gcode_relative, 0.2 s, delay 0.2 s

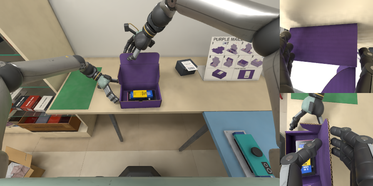R 649 53 277, 15 58 -80, 98 5 21, 15, tips 0 -17 145, 23 15 147, 0 15 147, -23 15 147. L 597 128 52, -24 -77 -59, 95 -30 1, 126, tips 0 73 145, 23 -71 147, 0 -71 147, -23 -71 147. Base. Head 0 50. Camera 134 0 592, 64 0 -77, 0 -100 0

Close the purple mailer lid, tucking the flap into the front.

T1 G91 G1 X0.0 Y0.0 Z0.0 A0.0 B0.0 C0.0 S2.0
T1 M100 (thumb) 0.0 2.0 -0.1
T1 M100 (index) 0.0 -2.5 0.1
T1 M100 (middle) 0.0 -3.1 0.0
T1 M100 (ring) 0.0 -2.7 0.1
T2 G91 G1 X0.0 Y0.0 Z0.0 A0.0 B0.0 C0.0 S125.8
